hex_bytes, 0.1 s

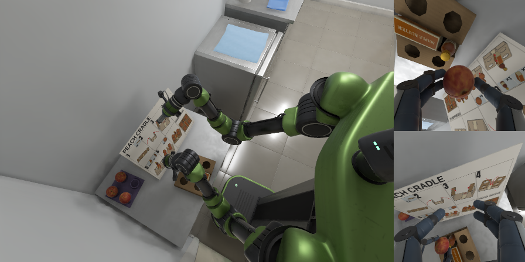R -176 738 438, -39 90 18, 63 12 76, 51, tips 0 -35 145, 12 34 146, -12 33 146. L -137 885 266, -1 95 30, -100 -1 0, 49, tips 0 33 145, 12 -33 146, -12 -33 146. Base. Camera 1036, -4 90 44, 100 4 0

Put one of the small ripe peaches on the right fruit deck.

8008008008008008009758008008008008008008008008007B773889C8147FC842BA4800800800800800800800800800800800800
